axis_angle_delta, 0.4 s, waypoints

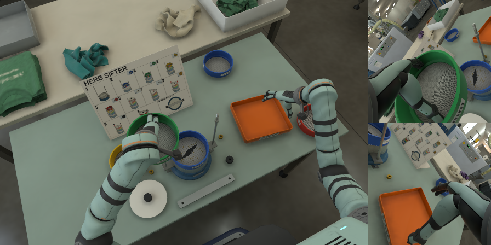R 514 -359 199, -2 3 -100, 94 34 -1, 81, tips 13 -17 99, 18 97 100, 4 97 101. L 514 120 364, -1 -3 -100, -94 34 0, 81, tips 1 17 96, 17 -110 90, 4 -110 92. Base. Camera 195 158 1062, 43 -17 -89, -43 -90 -3

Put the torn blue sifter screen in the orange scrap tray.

right position: 1.5 9.1 4.1; rotation: -0.37 -0.72 0.59 0.7; thumb: 0.0 0.0 0.0; index: 0.0 0.0 0.0; middle: 0.0 0.0 0.0
left position: -1.6 9.7 -2.0; rotation: -0.66 0.73 0.18 0.9; thumb: 1.3 3.4 -3.5; index: 0.3 -1.0 -0.9; middle: -0.2 -2.4 -2.5
base: 0.0 0.0 0.0
